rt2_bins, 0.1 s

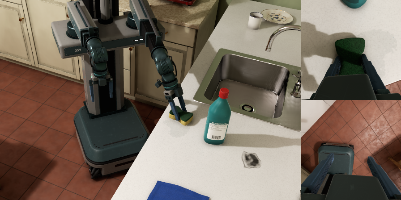R 472 -172 903, 0 0 -100, -1 -100 0, 79. L 740 121 930, 41 23 -89, 50 -87 1, 45. Camera 1739 -471 1971, -70 31 -64, 37 93 4

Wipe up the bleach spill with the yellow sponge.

0 128 128 128 128 128 128 3 126 132 128 128 128 128 115
